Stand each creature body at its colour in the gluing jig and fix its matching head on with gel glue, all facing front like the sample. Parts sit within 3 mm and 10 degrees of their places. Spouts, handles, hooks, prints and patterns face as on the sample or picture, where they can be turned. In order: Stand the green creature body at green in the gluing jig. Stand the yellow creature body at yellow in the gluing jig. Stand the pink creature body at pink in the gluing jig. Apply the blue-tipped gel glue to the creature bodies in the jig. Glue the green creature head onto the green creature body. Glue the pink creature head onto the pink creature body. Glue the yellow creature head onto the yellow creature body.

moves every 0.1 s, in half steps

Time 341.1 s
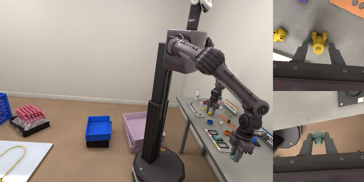C522 R632639391500600500490500400026e574523404 L682669552500600500536500407043e685543603

hold
hold
hold
hold
L498476501499500498492
L497450499499498498500
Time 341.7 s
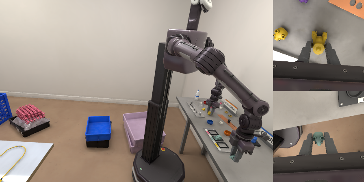C522 R632639391500600500491500400026e574523404 L682665552500600500537500407032e685541604

L494436487500490500500
L491436471500478500500
L487446447502458499500
L482460427502444499500
L480472417500438500500e513550457
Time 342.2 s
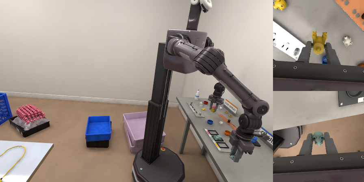C522 R632639391500600500490500400026e574523404 L679651538501600500567500426032e687540603

L478480418500434500500
L478484418500434500500
L478488418500434500500
L480492417500434500500
L480492417500432500500
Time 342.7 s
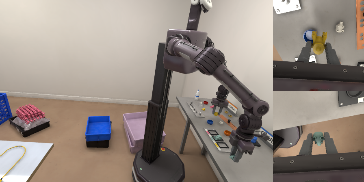C522 R632639391500600500491500400026e573523404 L674648515500600500598500480032e688556587

L478494418500434500500e499546419
L478496418499434498500e510524410
L480498417499434498500e515510406
L481500419500434500500e503516409
L479500419498434501500
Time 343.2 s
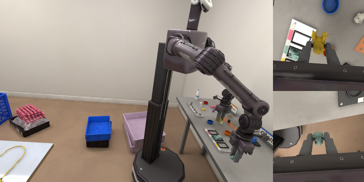C522 R632639391500600500491500400026e573523404 L669648494500600500593499536032e689564563

L479502419498434501500
L479504419500434500500
L480506417499434498500
L480508417499434498500
L481510419497434499500
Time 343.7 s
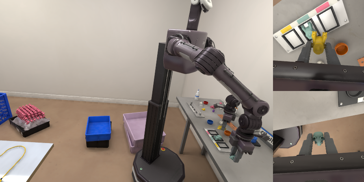C522 R632639391500600500490500400026e573523404 L664650468500600501549499587032e681570541

L480514421497434499500
L481518423498436501500
L483520433498446501500
L488524448497458499500e457504453
L495528474499476498500e463512477
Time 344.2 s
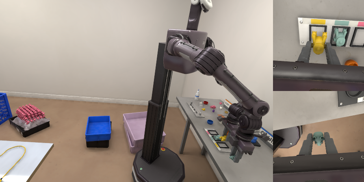C522 R632639391500600500490500400026e573523404 L659656449500600500500500600032e669572524

L498530496e476514495
L502518504e489508500
L502504504e497500499
hold
hold
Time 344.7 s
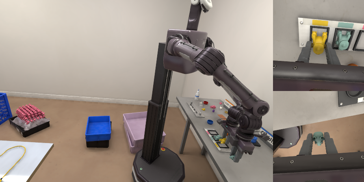C522 R632639391500600500491500400026e573523404 L659660449501600500499500600032e665574524

hold
hold
L500496504
L501496506
hold
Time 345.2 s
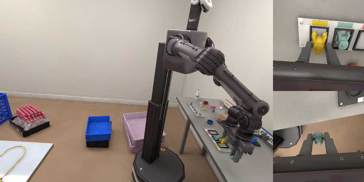C522 R632639391500600500490500400026e573523404 L659659449501600500499500600032e665574524

hold
hold
L501512502
L503526501499498498500e487506499
L503526503e486508502
L500520504
